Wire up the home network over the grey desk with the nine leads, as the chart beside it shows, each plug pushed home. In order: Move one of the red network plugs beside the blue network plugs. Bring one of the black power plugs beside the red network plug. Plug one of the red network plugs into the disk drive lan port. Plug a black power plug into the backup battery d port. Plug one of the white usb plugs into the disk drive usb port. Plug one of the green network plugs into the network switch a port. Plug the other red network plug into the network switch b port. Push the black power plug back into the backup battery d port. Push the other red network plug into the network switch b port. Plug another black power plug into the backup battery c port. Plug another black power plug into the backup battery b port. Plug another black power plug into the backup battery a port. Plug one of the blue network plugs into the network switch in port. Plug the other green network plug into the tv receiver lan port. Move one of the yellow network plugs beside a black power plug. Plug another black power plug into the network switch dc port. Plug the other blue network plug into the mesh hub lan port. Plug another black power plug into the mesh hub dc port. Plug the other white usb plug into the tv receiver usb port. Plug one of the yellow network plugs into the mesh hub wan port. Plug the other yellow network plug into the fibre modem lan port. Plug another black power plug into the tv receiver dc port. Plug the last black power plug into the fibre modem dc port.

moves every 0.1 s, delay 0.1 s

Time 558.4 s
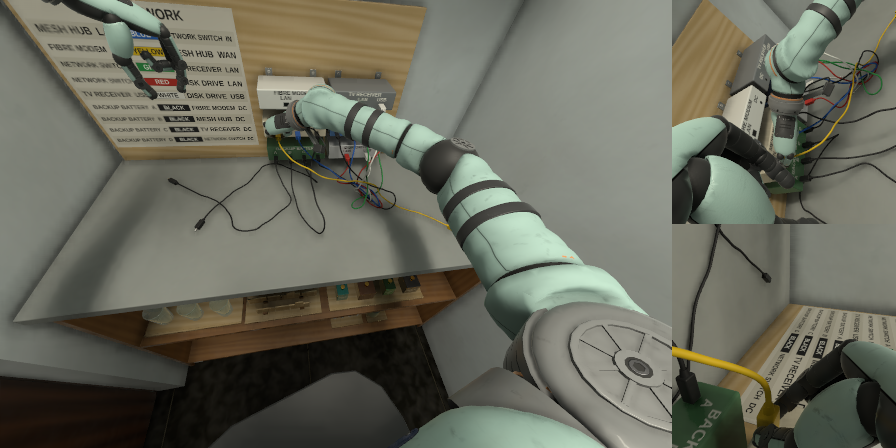C551 R466587399486570570402497483002t514530604i514550605m505538553e552555329 L439539344500600500431500428016t513481604i513441605m505464562e406533268 E475540

hold
hold
R502500505t502529485i506470483m500500499
R502500506i506469483
R501500506t502530484
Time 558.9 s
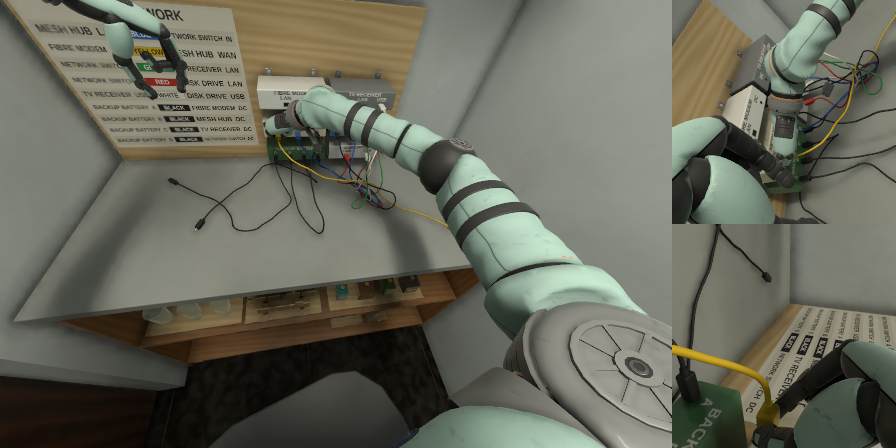C551 R466588399486570570402497482001t515530604i514550605m505538553e552555329 L439539344500600500431500428016t513481604i513441605m505464562e407533268 E475540

R501500506500501500500i506469482
R502500505
R502500506
hold
hold
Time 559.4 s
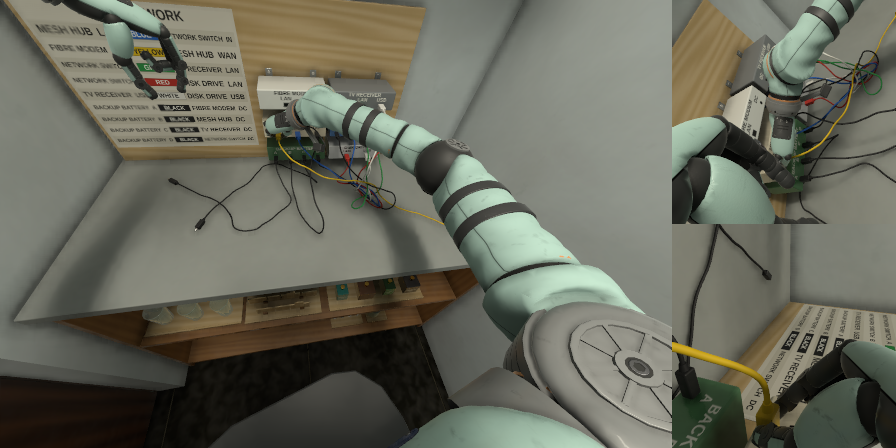C551 R466588401486570569402497483001t515530604i514550605m505538552e550556329 L439539344500600500431500428016t513481604i513441605m505464562e407533269 E475540

hold
R502500502
R501500499
R501499497
R501498495
R501498495
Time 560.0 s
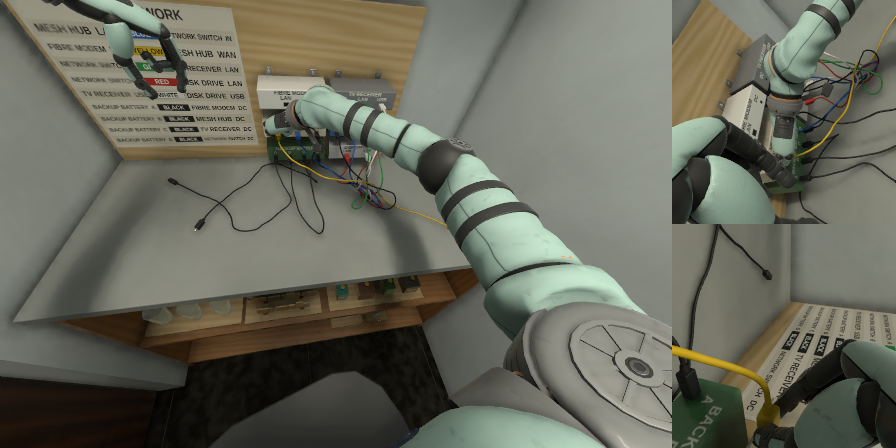C551 R466588399486570570401497483002t514530604i514550605m505538552e552555328 L439540344500600500431500428016t513481604i513441605m505464562e407533268 E475540

hold
hold
Rt504523489i505475488
Rt501508497i501491497
Rt500499500i500501500
Rt500499500i500501500
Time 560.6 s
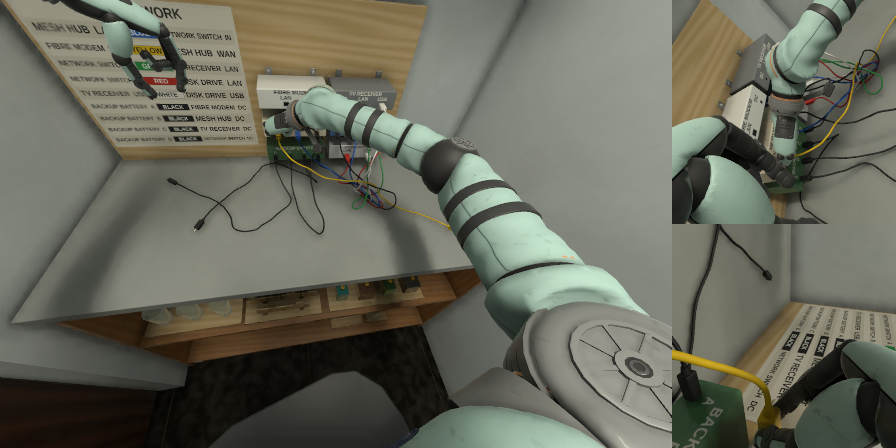C551 R466588398486570570401497483002t513529604i513551606m505538552e553555328 L439539343499600500431500428016t513481604i513441605m505464562e406532267 E475540

Rt500499500i500501500
Rt500498500i500501500
R500498498t500494500i500505500m500500501
Rt500492500i500508499m500500502
Ri500505499m500499506
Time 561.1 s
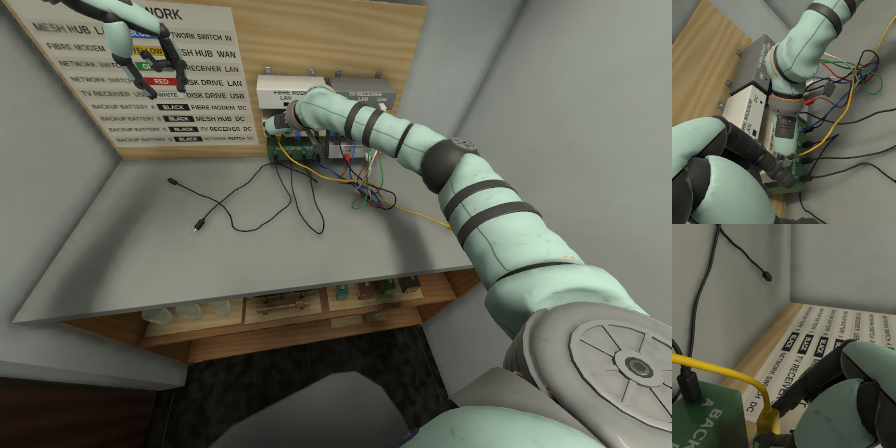C551 R466588398486570570401497483008t512526604i513554606m505538552e553555328 L439539343499600500431500428016t513481604i513441605m505464562e406533267 E475540

Ri500502500m500500505
R500497498m500500505
R501491495m500500502e500494500
R502485491m500500502
R503479482m500500502
